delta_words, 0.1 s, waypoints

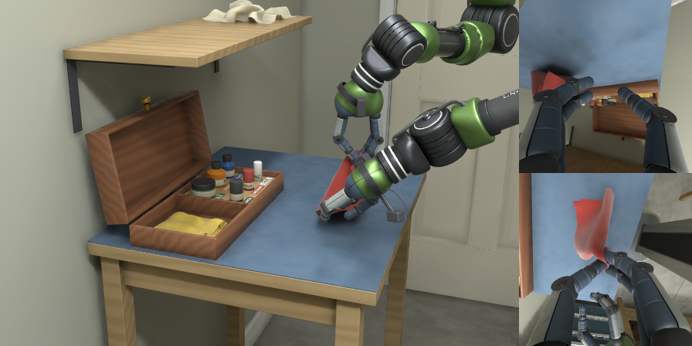R 193 391 1223, 6 99 16, 100 -5 -4, 0, tips 0 -7 145, 12 4 148, -12 6 147. L 140 459 1097, -41 73 54, -80 0 -60, 35, tips 0 27 145, 12 -25 147, -12 -25 147. Base. Camera 559, 0 33 94, 100 0 0

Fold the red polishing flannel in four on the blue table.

R left 2 up 13 near 2 tipnear 2 cw 9 tipleft 1t500514493i500486493m500488494 L right 16 up 9 near 1 cw 2 close 1t500499500i500500500m500500500
